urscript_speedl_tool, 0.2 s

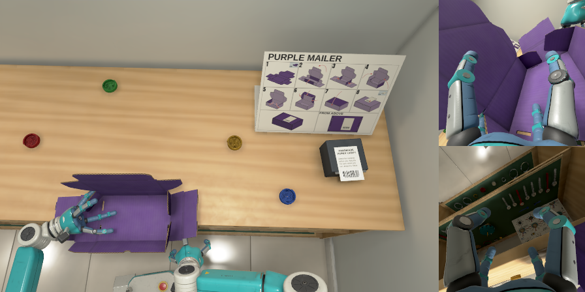R -88 1043 26, -6 90 43, -28 -42 86, 92, tips 0 -53 123, 53 0 123, 0 52 123, -52 0 123. L -347 949 137, 92 -1 40, 39 -13 -91, 126, tips 0 74 122, 74 0 122, 0 -74 122, -67 0 126. Base. Camera 1845, 1 94 34, 100 -1 0

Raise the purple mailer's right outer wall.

speedl(in_tool([-0.058, 0.136, -0.222, -0.02, 0.02, -1.18]), a=5) # right
rq_move(66) # right
set_thumb([0.000, 0.000, 0.000]) # right
set_index([0.000, 0.000, 0.000]) # right
set_middle([0.000, 0.000, 0.000]) # right
set_ring([0.000, 0.000, 0.000]) # right
speedl(in_tool([0.000, 0.000, 0.000, 0.00, 0.00, 0.00]), a=5) # left
rq_move(14) # left
set_thumb([0.000, 0.000, 0.000]) # left
set_index([0.000, 0.000, 0.000]) # left
set_middle([0.000, 0.000, 0.000]) # left
set_ring([0.011, 0.000, 0.006]) # left
set_base([0.000, 0.000, 0.00])
